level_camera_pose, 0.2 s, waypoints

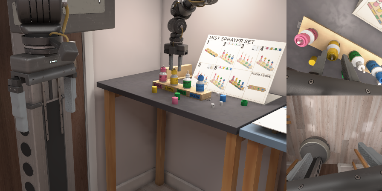R -180 216 572, 0 100 0, -52 0 -86, 110. L 165 332 1558, 0 100 0, 85 0 -52, 35. Base. Camera 447, 0 29 96, 100 -1 0
R455554393500600500448500414110 L541583639500600500585500448035 B500500500

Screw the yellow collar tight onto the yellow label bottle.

L541580639500600500586500448035
